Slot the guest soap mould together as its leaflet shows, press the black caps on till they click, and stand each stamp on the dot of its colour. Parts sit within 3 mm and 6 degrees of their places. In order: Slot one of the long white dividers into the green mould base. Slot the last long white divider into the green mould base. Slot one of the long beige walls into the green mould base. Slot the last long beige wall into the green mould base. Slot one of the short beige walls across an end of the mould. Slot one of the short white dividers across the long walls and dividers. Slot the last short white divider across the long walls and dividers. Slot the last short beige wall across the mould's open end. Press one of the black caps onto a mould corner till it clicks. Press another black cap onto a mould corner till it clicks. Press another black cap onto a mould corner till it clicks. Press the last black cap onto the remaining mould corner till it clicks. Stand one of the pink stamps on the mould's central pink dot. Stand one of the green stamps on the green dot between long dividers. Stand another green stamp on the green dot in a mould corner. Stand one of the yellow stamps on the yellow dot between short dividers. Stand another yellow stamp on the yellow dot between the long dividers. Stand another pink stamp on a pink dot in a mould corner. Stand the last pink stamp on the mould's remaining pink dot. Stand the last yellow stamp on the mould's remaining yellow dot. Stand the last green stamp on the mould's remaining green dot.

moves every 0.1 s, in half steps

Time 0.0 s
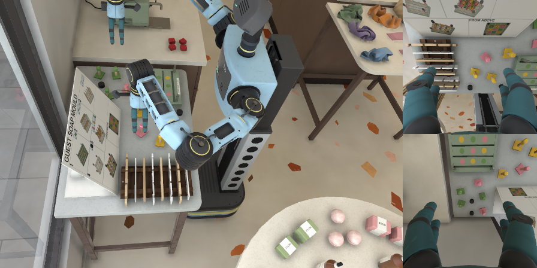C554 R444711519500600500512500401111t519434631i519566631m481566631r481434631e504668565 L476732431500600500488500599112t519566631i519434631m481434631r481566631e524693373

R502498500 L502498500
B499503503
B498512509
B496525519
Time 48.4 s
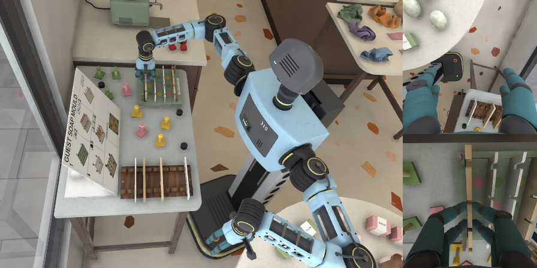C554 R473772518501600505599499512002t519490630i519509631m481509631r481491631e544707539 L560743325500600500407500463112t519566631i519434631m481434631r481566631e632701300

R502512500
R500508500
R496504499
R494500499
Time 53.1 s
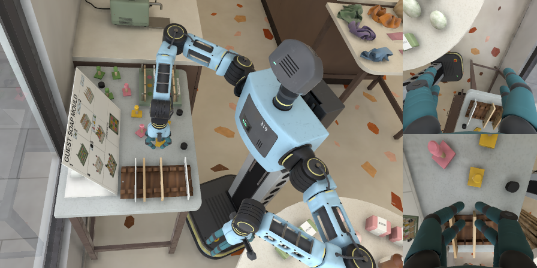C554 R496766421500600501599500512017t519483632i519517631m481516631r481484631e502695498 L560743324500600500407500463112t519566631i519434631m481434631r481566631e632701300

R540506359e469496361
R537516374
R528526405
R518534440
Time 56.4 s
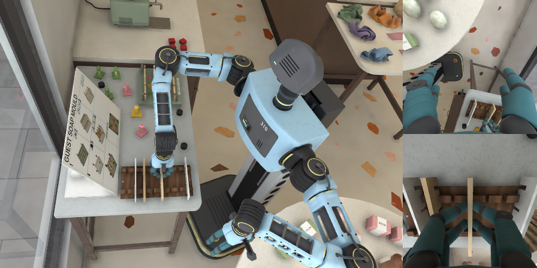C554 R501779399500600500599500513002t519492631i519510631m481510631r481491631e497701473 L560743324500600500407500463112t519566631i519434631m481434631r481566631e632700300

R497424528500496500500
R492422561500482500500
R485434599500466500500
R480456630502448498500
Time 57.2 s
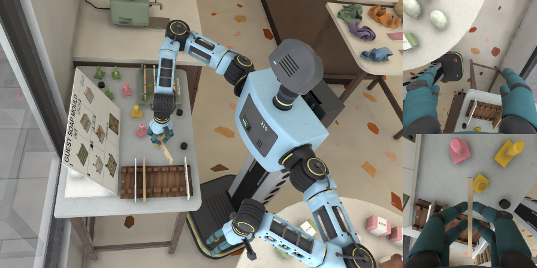C554 R496763431500600499584501555002t519491631i519510631m481510631r481491631e506695506 L560743324500600500407500463112t519566631i519434631m481434631r481566631e632700300

R478490654502420498500
R478490654504420501500
R478490654504420501500
R478492654504420501500
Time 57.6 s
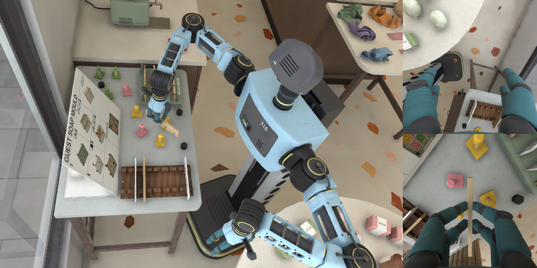C554 R492761456500600500552500586002t519491631i519510631m481510631r481491631e521700526 L560743325500600500407500463112t519566631i519434631m481434631r481566631e632700300

R478492656504422501500
R478492656504426501500
R478494654504430501500e602536546
R480502643502440498500
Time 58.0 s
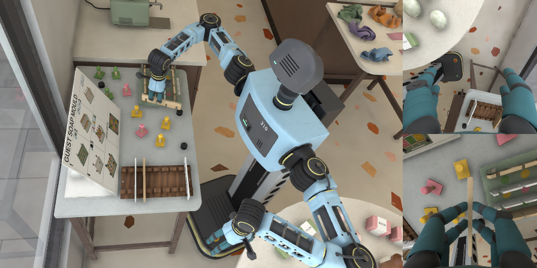C554 R488760481499600500512500599002t519491631i519510631m481510631r481491631e540706538 L560743325500600500407500463112t519566631i519434631m481434631r481566631e632700300

R483514623502450498500
R489526591502466498500
R495534554502480500500
R500530526
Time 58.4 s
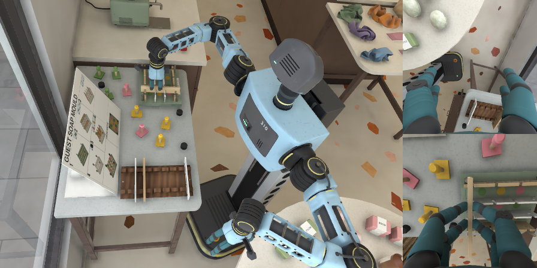C554 R486763497500600500489500599002t519491631i519510631m481510631r481491631e549709540 L560743325500600500407500463112t519566631i519434631m481434631r481566631e632700300

R503520509
hold
hold
hold
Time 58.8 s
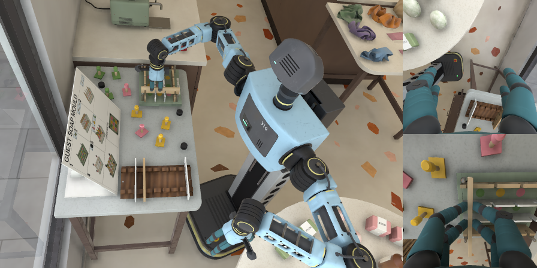C554 R486766498500600501488499599002t519491631i519510631m481510631r481491631e550709541 L560743325500600500407500463112t519566631i519434631m481434631r481566631e632700300

hold
hold
hold
R502498498
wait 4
R502502500502498500500
R502506500
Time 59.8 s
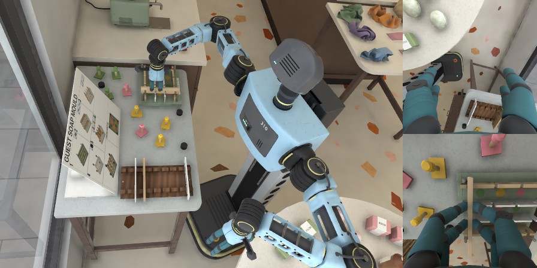C554 R486766498500600501487499599002t519491631i519510631m481510631r481491631e549709541 L560743325500600500407500463112t519566631i519434631m481434631r481566631e632700300

R502510500
R502512500
R502514498
R502514498
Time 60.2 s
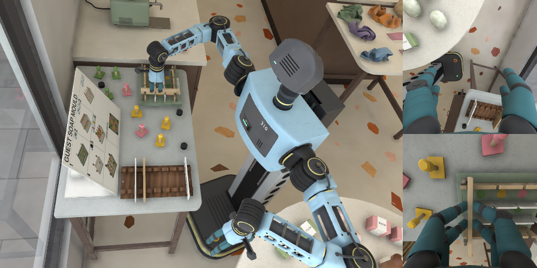C554 R486768498500600502487498599002t519491631i519510631m481510631r481491631e549708541 L560743325500600500407500463112t519566631i519434631m481434631r481566631e632700300

R502514498
R502514500t500511495m500481489
R502514500
R502514500
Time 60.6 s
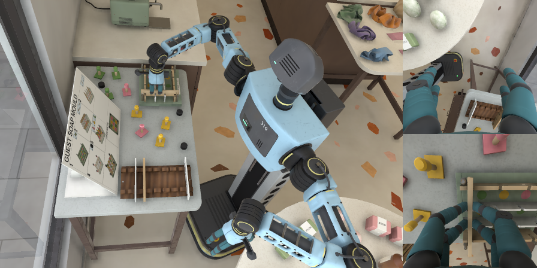C554 R486771498500600502487498599002t519491631i519510631m481509631r481491631e549708540 L560743325500600500407500463112t519566631i519434631m481434631r481566631e632700300

R502514500
R502514500
R504514501
R504514501
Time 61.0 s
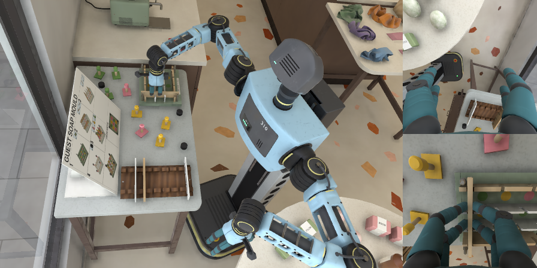C554 R486774498500600502487498599002t519491631i519510631m481509631r481491631e548708540 L560743325500600500407500463112t519566631i519434631m481434631r481566631e632700300

R502514498
R502514498
R502512500
R502512500
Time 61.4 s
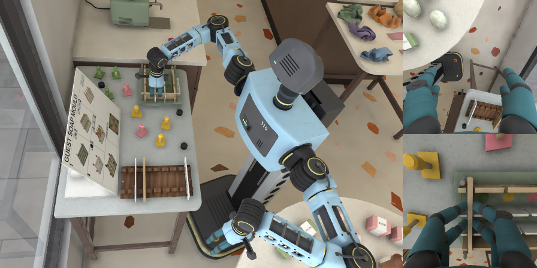C554 R486776498500600502487498599002t519491631i519510631m481510631r481491631e548708540 L560743325500600500407500463112t519566631i519434631m481434631r481566631e632700300

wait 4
Rt500506498i500490496m500490496r500510496
R502498500t500499500i500501500m500500501r500499500
Rt500498500i500502500m500502500r500498500
R502498500t500496500i500504500m500504500r500496500
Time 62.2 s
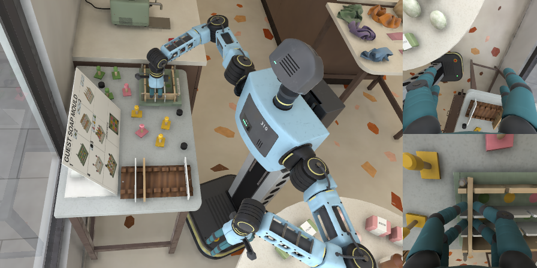C554 R486777498500600502487498599006t519489631i519512631m481512631r481489631e548708540 L560743325500600500407500463112t519566631i519434631m481434631r481566631e632700300

Rt500494500i500505500m500506499r500494500
Rt500494500i500505500
Rt500496500i500503500m500503500
hold
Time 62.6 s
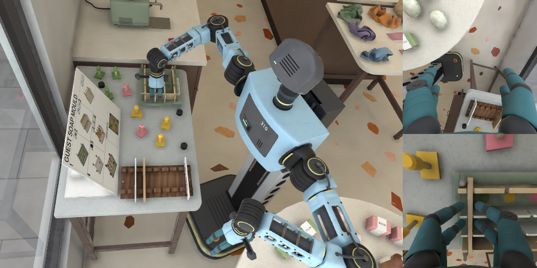C554 R486777498500600502487498599017t519483631i519517631m481516631r481484631e548708540 L560743325500600500407500463112t519566631i519434631m481434631r481566631e632700300

R502488498e504508501
R500466498
R493448479500504500500t500502499i500496499m500497499r500504499
R480442448500514500500t500506498i500490497m500491497r500510497
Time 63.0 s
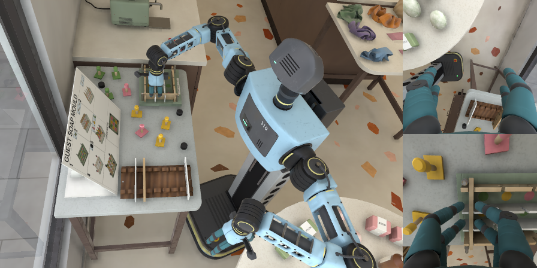C554 R485771496500600502488498599015t519484630i519515631m481516631r481485631e548709540 L560743325500600500407500463112t519566631i519434631m481434631r481566631e632700300

R468452411500530500500t500502500i500496499m500496499r500504499
R457468383500544500500t500506498i500490496m500490496r500509496
R454482366498556500500t500498502i500504502m500504502r500495502
R455492359498564500500t500498501i500505502r500495502
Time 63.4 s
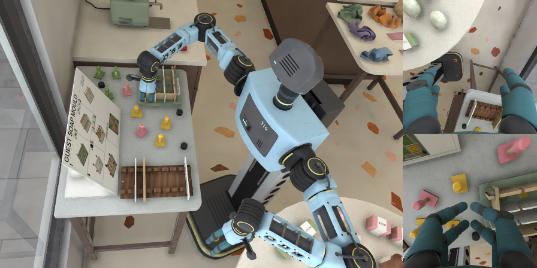C554 R478766478501600502513498599006t519488630i519510629m481510629r481490629e532704534 L560743325500600500407500463112t519566631i519434631m481434631r481566631e632700300

R459496355498570502500
R466498352498572502500
R474500352498574502500e404472395
R483500349498576502500e414472386
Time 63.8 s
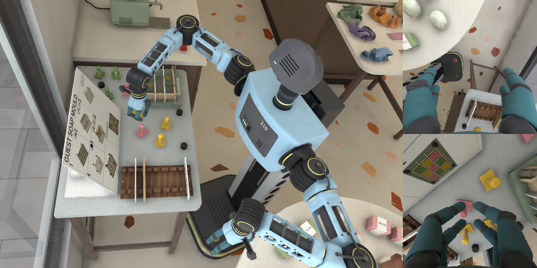C554 R472766454501600502551498586013t519485631i519515631m481515631r481485631e514699519 L560743325500600500407500463112t519566631i519434631m481434631r481566631e632700300

R489500350497576504500
R497498349497576504500
R505498349497574504500
R513498348498572502500
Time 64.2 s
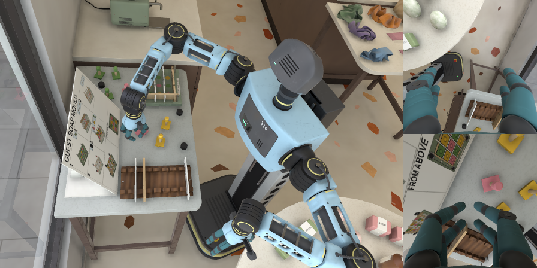C554 R471766429501600501582499557013t519485631i519515631m481515631r481485631e502695500 L560743324500600500407500463112t519566631i519434631m481434631r481566631e632700300

R519500349498570502500
R525504352498566502500e478496368
R525510364498560502500
R524518382497550504500
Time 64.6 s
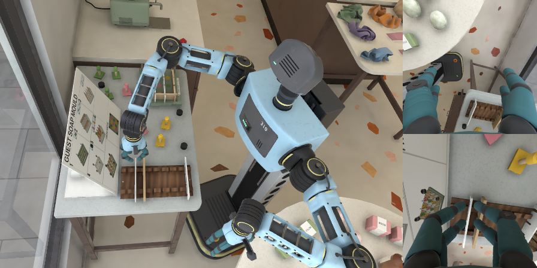C554 R474767405501600501597499524013t519485631i519515631m481515631r481485631e498695478 L560743324500600500407500463112t519566631i519434631m481434631r481566631e632700300

R519526412498536502500
R513534445
R506530475
R503520494498502502500
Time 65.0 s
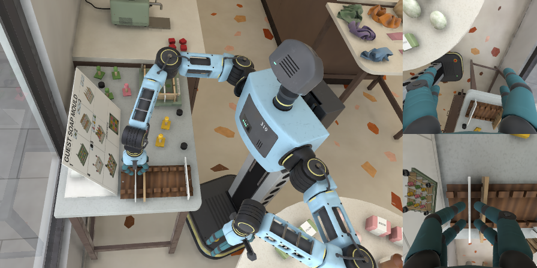C554 R476772396501600501599499513013t519485631i519515631m481515631r481485631e498697467 L560743324500600500407500463112t519566631i519434631m481434631r481566631e632700300

hold
hold
R500500502
hold
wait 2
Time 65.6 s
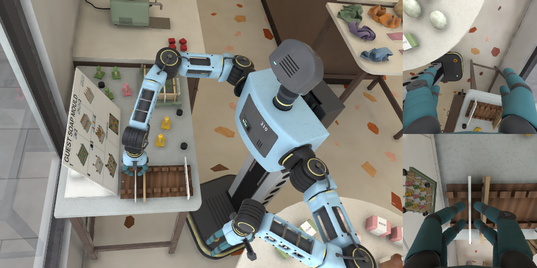C554 R476773396500600500599500513013t519485631i519515631m481515631r481485631e498698467 L560743324500600500407500463112t519566631i519434631m481434631r481566631e632700300

hold
hold
R501498504
hold
hold
R501500504
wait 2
R502510502
R502522502
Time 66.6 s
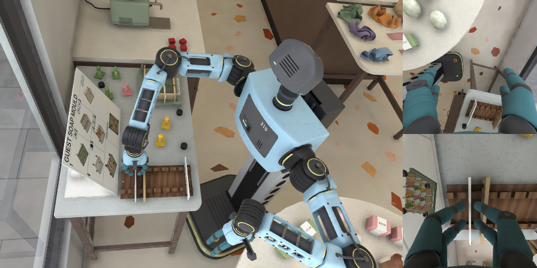C554 R476773396500600500599500513013t519485631i519515631m481515631r481485631e498698467 L560743324500600500407500463112t519566631i519434631m481434631r481566631e632700300

R502530502
R501532504
R501526504
R501520504t500505500i500494500m500495500r500505500
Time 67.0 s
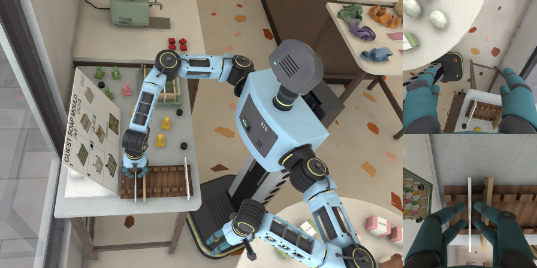C554 R476778396500600500599500513013t519485631i519515631m481515631r481485631e498700466 L560743324500600500407500463112t519566631i519434631m481434631r481566631e632700300

R502514502
R502510502t500505500m500494500r500505500
Rt500505500i500494500m500494500r500505500
Rt500505500i500494500m500494500r500505500
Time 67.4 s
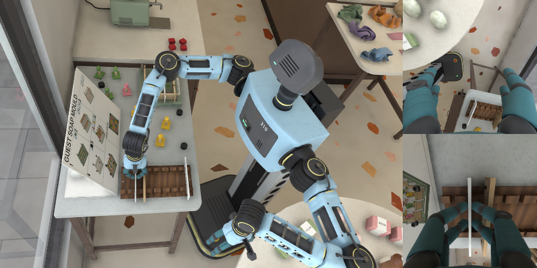C554 R476780396500600500599500513003t519490631i519510632m481510631r481490631e498701466 L560743324500600500407500463112t519566631i519434631m481434631r481566631e632700300

Rt500501500i500498500m500499500r500501500
Rt500505497i500492496m500492496r500508496
Rt500509495i500484491m500485492r500515492
Rt500513493i500480488m500480489r500520489
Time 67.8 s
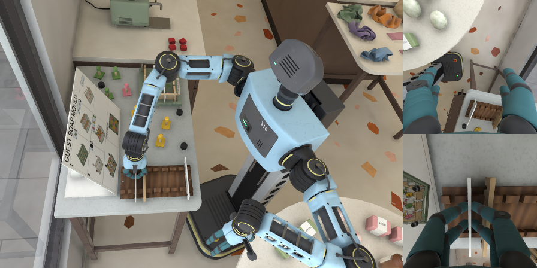C554 R476780396500600500599500513000t519492631i519508631m481508631r481492631e498702466 L560743324500600500407500463112t519566631i519434631m481434631r481566631e632700300

Rt500512494i500481489r500519490
R502496502m500482490
R502478502
R501456506
R502430523500496500500
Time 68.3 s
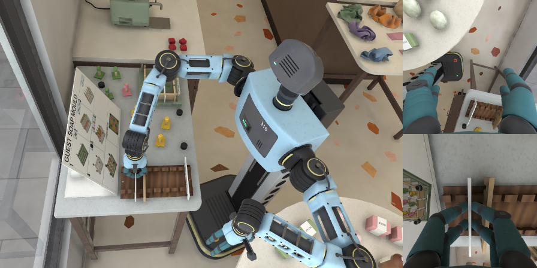C554 R476777396500600500599500513000t519492630i519508631m481508631r481492631e498700467 L560743324500600500407500463112t519566631i519434631m481434631r481566631e632700300

R505418545500490500500
R506426584500476500500
R508446621500462500500
R510468648500450498500
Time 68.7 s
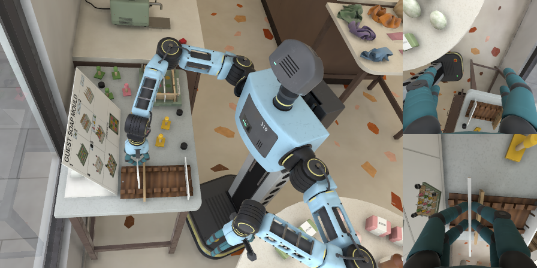C554 R477766407499600500597501523000t519492630i519508631m481508631r481492631e498694480 L560743324500600500407500463112t519566631i519434631m481434631r481566631e632700300

R512482658500442498500
R512488660503436496500
R512490660502434498500e556508637
R514492660502432498500e568510629
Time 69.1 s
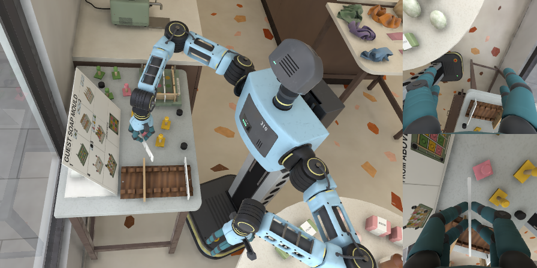C554 R478763432500600499584501554000t519492630i519508631m481508631r481492631e504695504 L560743325500600500407500463112t519566631i519434631m481434631r481566631e632700300

R514492660502430498500
R514492660502430498500
R514492660502430498500
R514492660502430498500
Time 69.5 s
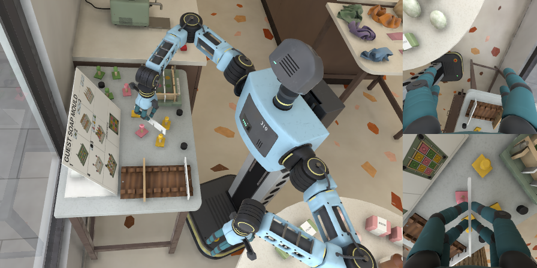C554 R480762458500600499557501582000t519492630i519508631m481508631r481492631e519698524 L560743325500600500407500463112t519566631i519434631m481434631r481566631e632700300

R514492659504430499500
R514492659504432499500
R514492659504434499500
R512494658504438499500e604544542
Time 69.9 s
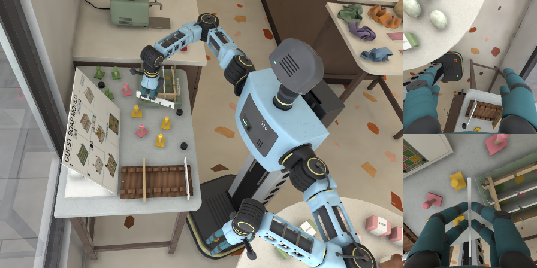C554 R482760484500600500522500598000t519492630i519508631m481508631r481492631e538705537 L560743325500600500407500463112t519566631i519434631m481434631r481566631e632700300

R512498656504442501500
R511508638502450500500
R511520615502462498500
R507530576502476498500
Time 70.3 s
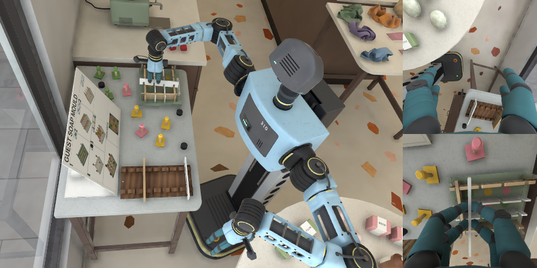C554 R484761507500600500493500600000t519492630i519508631m481508631r481492631e552711541 L560743325500600500407500463112t519566631i519434631m481434631r481566631e632700300

R505534543
R503526519
R503514507
hold
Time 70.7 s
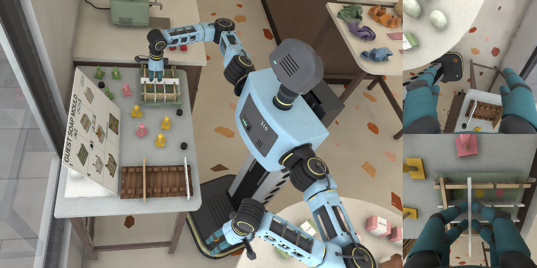C554 R484766512500600501488499599000t519492630i519508631m481508631r481492631e555711541 L560743325500600500407500463112t519566631i519434631m481434631r481566631e632700300

R504500501
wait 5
R502498498
hold
hold
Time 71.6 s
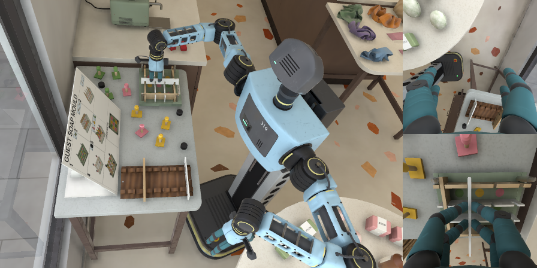C554 R484766512500600501488499599000t519492630i519508631m481508631r481492631e555711541 L560743325500600500407500463112t519566631i519434631m481434631r481566631e632700300

hold
R502500498
R502504498500498502500
R502508498
R502510500
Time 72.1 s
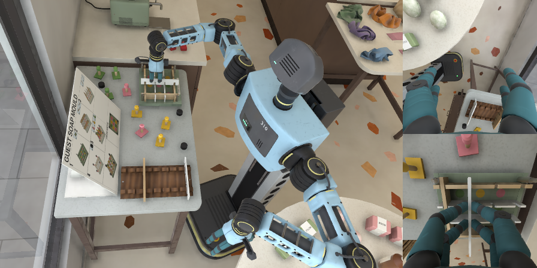C554 R484767512499600501487499599000t519492630i519508631m481508631r481492631e555711541 L560743325500600500407500463112t519566631i519434631m481434631r481566631e632700300

R502512500
R502514500
R502514498
R502514498
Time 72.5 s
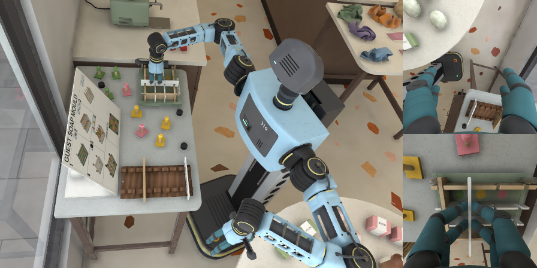C554 R484769512499600501487499599000t519492630i519508631m481508631r481492631e555711542 L560743325500600500407500463112t519566631i519434631m481434631r481566631e632700300

R502514500e502504500
R502514500e502506500
R502514500e502504500
R502514500e500502500
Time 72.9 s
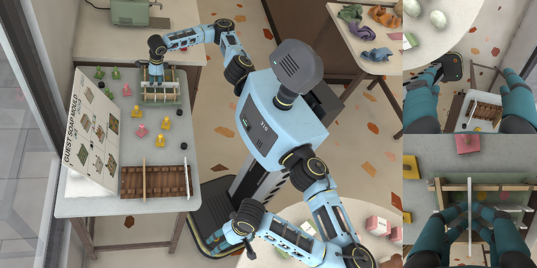C554 R484772512499600501487499599000t519492630i519508631m481508631r481492631e555712541 L560743325500600500407500463112t519566631i519434631m481434631r481566631e632701300

R502512500e500500500
R502514500e500502500
R504514501
R502516498
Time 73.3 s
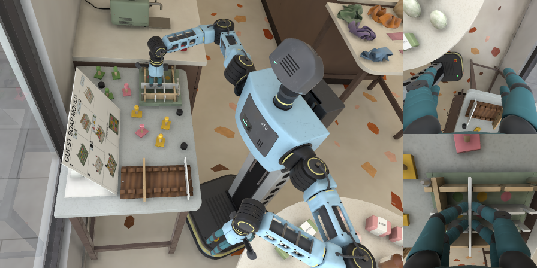C554 R484774512499600501487499599000t519492630i519508631m481508631r481492631e555712541 L560743325500600500407500463112t519566631i519434631m481434631r481566631e632701300

R502514498
R502512498
R504512499
hold
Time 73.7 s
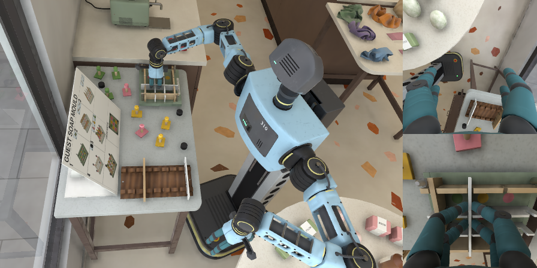C554 R484777512499600501487499599000t519492630i519508631m481508631r481492631e554712541 L560743325500600500407500463112t519566631i519434631m481434631r481566631e631701300

R502504498
Rt500510495i500481490m500481490
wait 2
R502500498t500505498i500490496m500490496r500509496
R502498498t500501500i500501500m500501500r500501500
Rt500498500i500502500m500502500r500498500
Rt500496500i500504500m500504500r500496500
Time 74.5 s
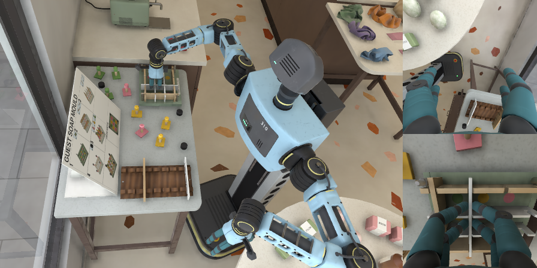C554 R484777512499600501487499599003t519491630i519511631m481510631r481491631e554712541 L560743325500600500407500463112t519566631i519434631m481434631r481566631e632701300

Rt500495500i500504500m500504500r500495500
Rt500497500
Rt500498500m500503500r500497500
Rt500498501i500502500r500498500
R502486500
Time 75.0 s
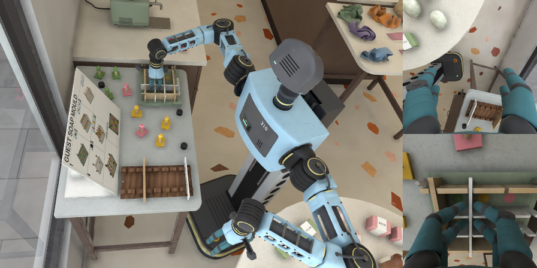C554 R484777512499600501487499599011t519487630i519514631m481514631r481486631e554712541 L560743325500600500407500463112t519566631i519434631m481434631r481566631e632701300

R502464498r500499500
R509442483500506500500t500499500
R520428455500514500500
R534432420500528500500e490502498
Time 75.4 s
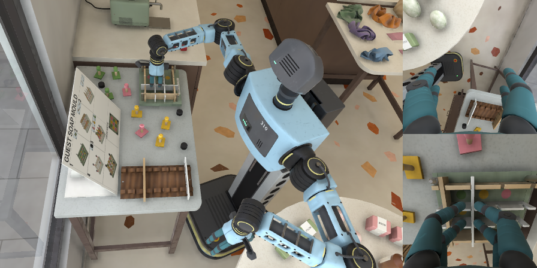C554 R485769509499600501490499599013t519485631i519515631m481515631r481485631e555711542 L560743325500600500407500463112t519566631i519434631m481434631r481566631e632701300

R545452388500540498500e472498495
R554472369500550498500e457496491
R558488360500556498500
R561496356498560500500
